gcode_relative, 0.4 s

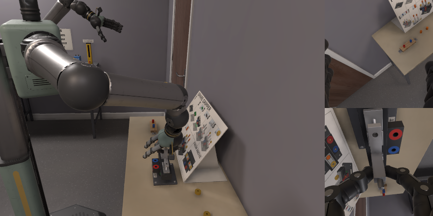R 443 -404 143, 11 44 -89, -94 35 6, 8, tips 0 -14 143, 23 85 142, 0 12 145, -23 78 145. L 449 306 528, 61 -55 -57, -79 -48 -38, 126, tips 0 76 145, 23 -74 147, 0 -74 147, -23 -74 147. Camera 77 -1025 657, 44 80 -41, 88 -47 3

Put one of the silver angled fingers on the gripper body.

T1 G91 G1 X-0.4 Y-0.6 Z-0.4 A0.0 B0.0 C0.0 S0.0
T1 M100 (index) 0.0 -4.6 2.4
T2 G91 G1 X-0.2 Y0.3 Z0.0
